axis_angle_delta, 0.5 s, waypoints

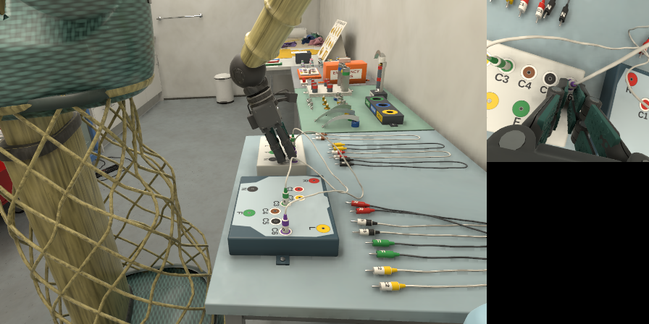R 490 -136 68, 35 -11 -93, -24 -97 3, 11. Base. Camera 290 -896 424, 10 90 -43, 99 -15 -7

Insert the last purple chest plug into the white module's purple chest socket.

position: 0.0 -0.1 -0.1; rotation: -0.15 0.99 0.00 0.7; gripper: 2.6
base: 0.0 0.0 0.0
